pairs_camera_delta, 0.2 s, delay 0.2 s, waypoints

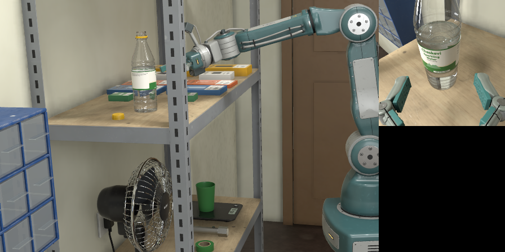R -61 -149 1664, -84 39 -37, -47 -18 87, 70. Camera 862, -4 -97 -23

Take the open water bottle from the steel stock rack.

position x=-2 y=+0 z=+0 rotation rx=-0.1 ry=-1.9 rz=-0.5
